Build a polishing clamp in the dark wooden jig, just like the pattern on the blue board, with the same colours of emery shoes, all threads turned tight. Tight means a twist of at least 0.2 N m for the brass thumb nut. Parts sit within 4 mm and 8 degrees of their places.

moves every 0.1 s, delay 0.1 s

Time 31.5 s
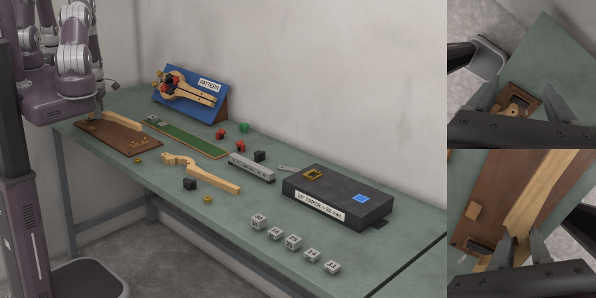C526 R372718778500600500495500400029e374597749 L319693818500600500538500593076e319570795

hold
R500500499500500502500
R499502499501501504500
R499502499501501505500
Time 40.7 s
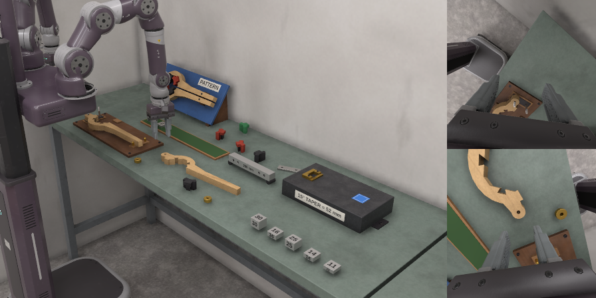C526 R446715721499600500409499458042e433589715 L320693818500600500538500593076e319570795

R554500456499522499500
R548506461499520499500
R538516469499515499500
R525524479499510499500
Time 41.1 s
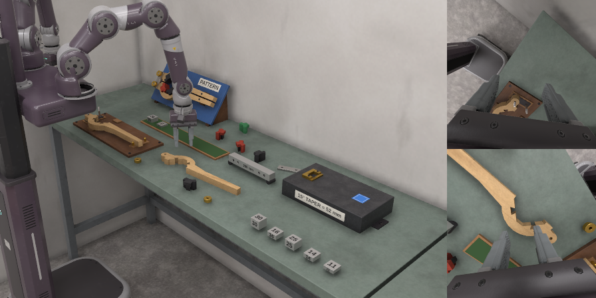C526 R467717704499600500401499486042e444592699 L320693818500600500538500593076e319570795

R512527488499506499500 L499500500
R504521495
hold
R500501499
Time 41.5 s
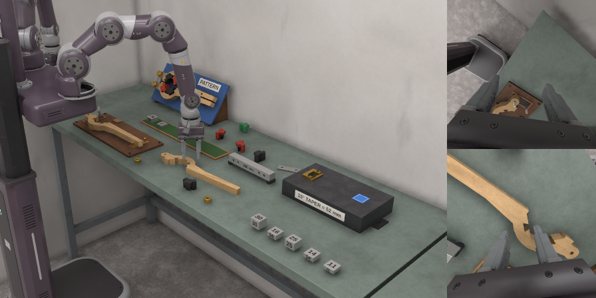C526 R473726700499600499400499493042e450602695 L320693818500600500538500593076e319570795

hold
hold
R499510500501500500504
R498520501
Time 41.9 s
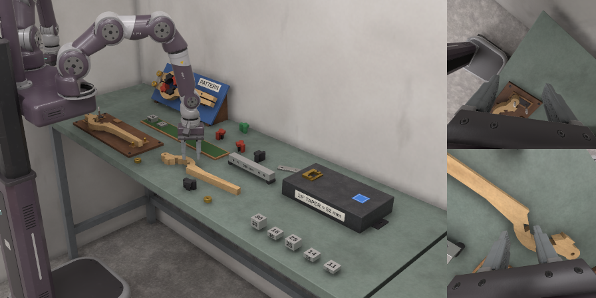C526 R473727700500600499400500493042e450603695 L319693818500600500538500593076e319570795

R498523500
R499520500
R500512499
hold
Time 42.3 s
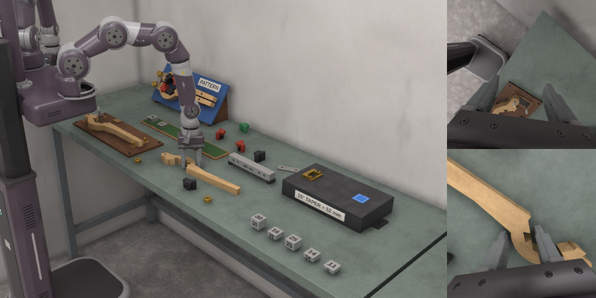C526 R472736700499600500400499493046e452611695 L320693818500600500538500593076e319570795

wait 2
R499499500
hold
R499500500
hold
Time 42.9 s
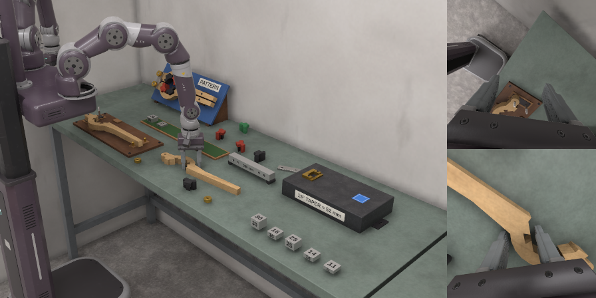C526 R472736700500600500400500493046e452612695 L320693818500600500538500593076e319570795

R499499500
hold
hold
R499499499500500499460
R499499499500500499460
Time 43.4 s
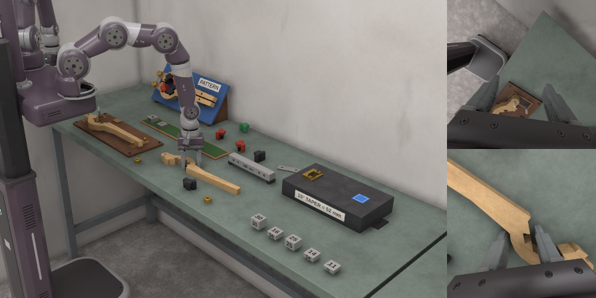C526 R472736700500600500400500493044e452612695 L320693818500600500538500593076e319570795

R499499500500500500471
hold
R500497500
R500486499
